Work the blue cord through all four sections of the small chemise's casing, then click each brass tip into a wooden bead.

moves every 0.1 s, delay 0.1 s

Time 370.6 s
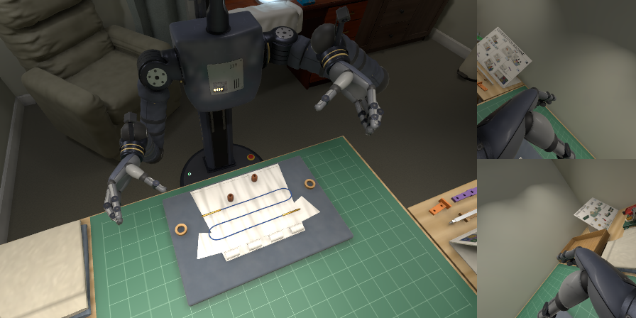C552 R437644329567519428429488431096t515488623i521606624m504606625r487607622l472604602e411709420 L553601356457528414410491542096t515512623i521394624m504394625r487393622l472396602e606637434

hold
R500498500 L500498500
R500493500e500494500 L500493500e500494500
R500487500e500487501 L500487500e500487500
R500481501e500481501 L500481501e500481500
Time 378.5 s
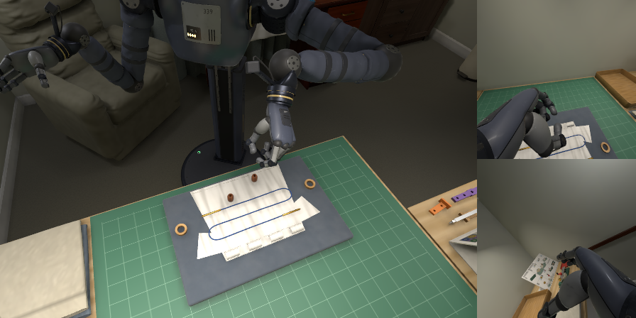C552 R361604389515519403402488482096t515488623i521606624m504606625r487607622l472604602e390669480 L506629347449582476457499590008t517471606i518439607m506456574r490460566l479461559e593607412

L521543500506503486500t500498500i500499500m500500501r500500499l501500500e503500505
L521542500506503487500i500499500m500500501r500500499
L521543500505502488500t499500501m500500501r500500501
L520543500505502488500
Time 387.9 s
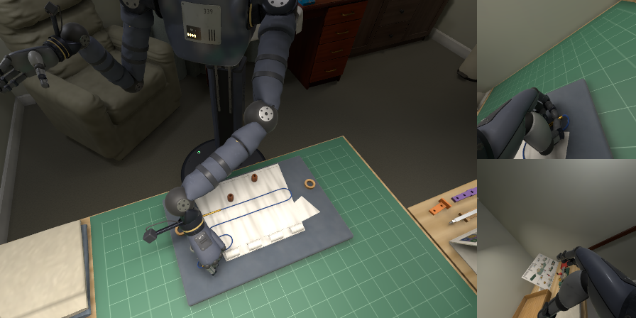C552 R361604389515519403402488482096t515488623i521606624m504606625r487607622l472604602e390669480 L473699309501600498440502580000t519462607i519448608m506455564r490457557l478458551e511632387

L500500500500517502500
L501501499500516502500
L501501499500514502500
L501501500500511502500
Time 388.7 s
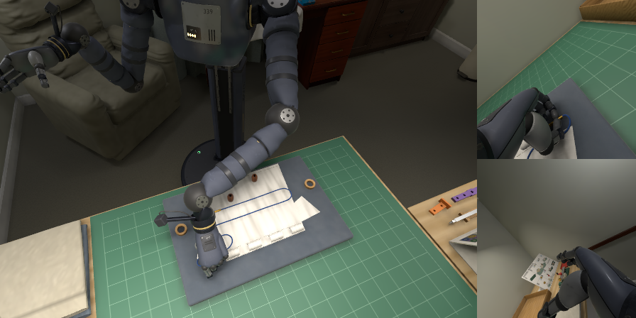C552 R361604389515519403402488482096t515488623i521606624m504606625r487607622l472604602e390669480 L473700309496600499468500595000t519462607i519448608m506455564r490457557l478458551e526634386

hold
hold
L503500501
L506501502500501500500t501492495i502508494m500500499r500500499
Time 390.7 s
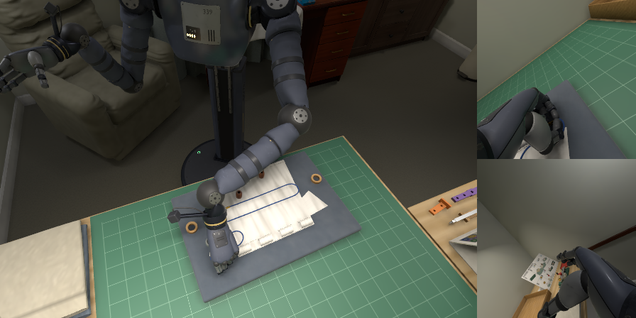C552 R361605389515519403402488482096t515488623i521606624m504606625r487607622l472604602e390669479 L479701311491600497465500594000t518462607i519448609m506457573r490460566l479461560e536636388

Lt500496497i501505497m500499499r500499498l500499498
L502502501m500500497r500500497l500500497
L509500504
L517499506m500500497r500500497l500500498
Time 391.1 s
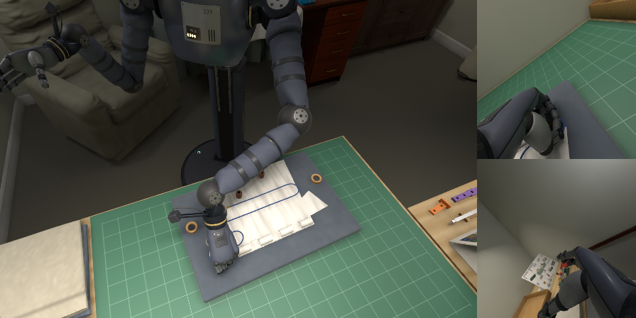C552 R361605389515519403402488483096t515488623i521606624m504606625r487607622l472604602e390669479 L479701311491600496465500594000t518462606i519449608m507457572r490460564l479461558e536636388

L515499505m500500497r500499498l501499498
L508499503m500500498
L502499501t500498499i500500499m499500500r500500501l501500500
L500499500t499503500i499493500m500500502r500500502l500500502
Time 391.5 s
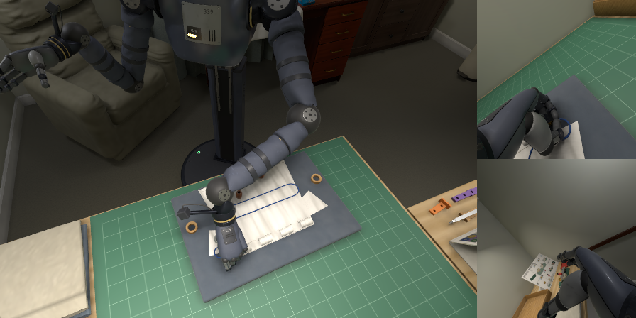C552 R361604389515519403402488482096t515488623i521606624m504606625r487607622l472604602e390669479 L485700313491600496465500594000t518462606i519449608m507457569r490459561l479460556e542636389

L500497500t500507502i499489500m500499504r500500504l500501503
L500494500t500508501i499489500r500500502
L501491501t500505500m500500502r500500502l500500502
L504490502m500500502r500500502l500500501
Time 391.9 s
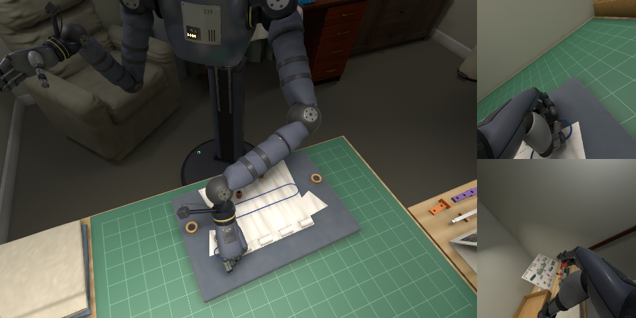C552 R361604389515519403402488482096t515488623i521606624m504606625r487607622l472604602e390669479 L485699313491600497465500594007t518469607i518438608m507456573r490460565l479461558e542636389

L514492505l500500501
L523495508r500500501
L527500511i500501500
L526503511e526496509
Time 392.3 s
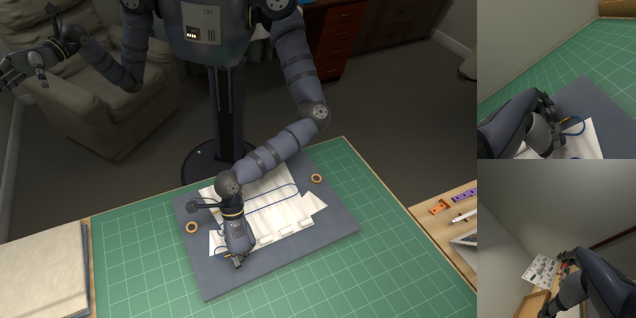C552 R361604389515519403402488482096t515488623i521606624m504606625r487607622l472604602e390669479 L492696316491600496465500594008t518469607i518436608m507456574r490460566l479461560e549635390

L518506507
L508509503
L502507501
hold
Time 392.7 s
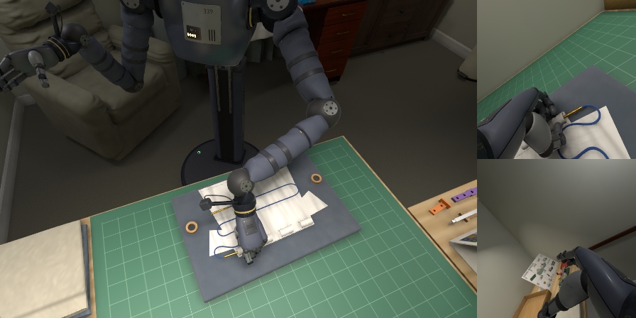C552 R361604389515519403402488482096t515488623i521606624m504606625r487607622l472604602e390669480 L498699318491600497465500594008t517470606i518437608m507456574r490460566l479461560e556634393

Lt500499500
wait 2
L500497499500498500500
L499493499500496500500
L496492498
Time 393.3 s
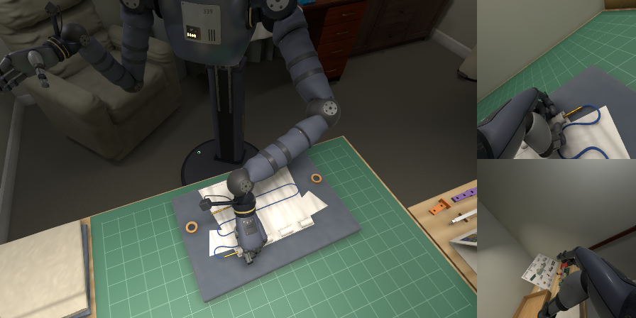C552 R361604389515519403402488483096t515488623i521606624m504606625r487607622l472604602e390669480 L498698318491600496464500593007t518469606i518437608m507456574r490460566l479461560e556634393

L492494497
L486498495
L481501493
L481504492
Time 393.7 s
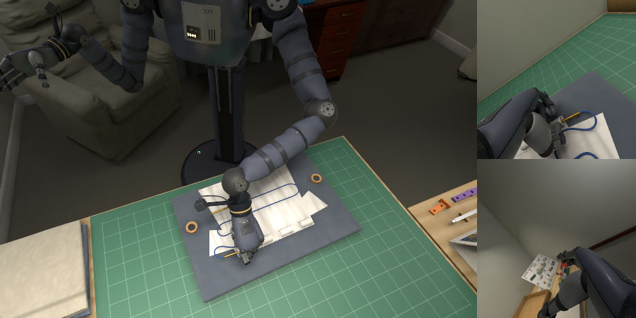C552 R361604389515519403402488483096t515488623i521606624m504606625r487607622l472604602e390669480 L495696317491600496462500592007t518469606i518437608m507456574r490460566l479461560e553634392

L484507493
L490509496
L494509498t500496500i500504500
L498507500i500505500
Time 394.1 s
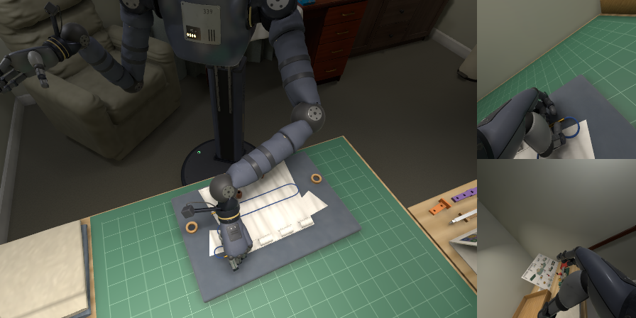C552 R361605389515519403402488483096t515488623i521606624m504606625r487607622l472604602e390669480 L488699314491600496462500592007t518469606i518437608m507456574r490460566l479461560e545636390

L499503500t500496500i500505500
L500501500i501505500
Lt500498500i501505500
L500501500i501505500
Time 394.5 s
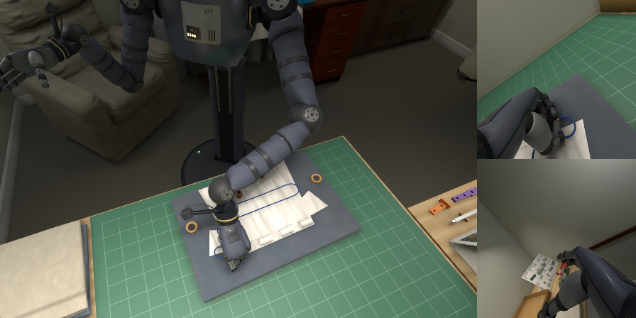C552 R361604389515519403402488482096t515488623i521606624m504606625r487607622l472604602e390669480 L487701314491600496462500592000t518465606i518443608m507456574r490460566l479461560e543636390

Lt500498500i500505500
L501501500t500501500i500501500
L502501501t500498498i500502498m500500499r500500499l500500499
L505500502i501502498m500500497r500500497l500500498
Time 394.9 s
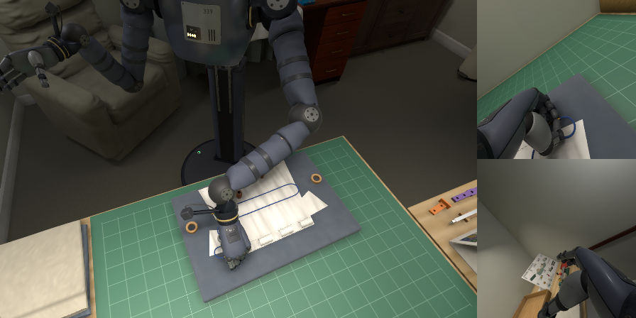C552 R361604389515519403402488482096t515488623i521606624m504606625r487607622l472604602e390669480 L487701314491600496462500592000t517464607i519447608m507456574r490460566l479461560e543636390

L508499502t501496498i501504498l501500497
L506499502m500500497r500500497
L502499501t500496499i500505498m500500497r500500497l501499497
Lt500495498m500500497r500500497
